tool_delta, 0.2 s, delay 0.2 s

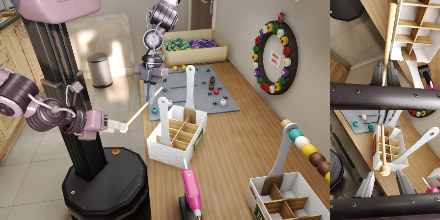R -167 444 552, 59 63 51, 80 -45 -38, 44. L -80 457 713, -15 94 -31, 90 0 -43, 8. Base. Camera 656, -3 57 82, 100 5 0

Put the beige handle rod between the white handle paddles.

R500500520500500500500 L500500500500500500492 B500500500
